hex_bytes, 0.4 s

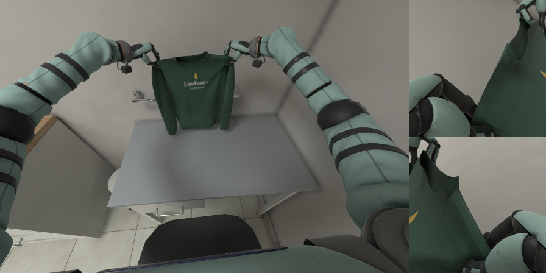R 87 238 601, -45 83 33, -67 -56 49, 0, tips 12 33 105, 18 39 104, 2 39 106. L -182 237 573, 38 82 42, -56 57 -61, 0, tips 12 -31 105, 18 -41 105, 3 -38 105. Base. Head -6 49. Camera 880, 0 77 64, 100 0 0

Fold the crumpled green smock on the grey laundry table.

7B67919127EE7C986BFFF8008008008008008008008008007B38749107FC7BF7A0FFF800800800800800800800800800800800800800800
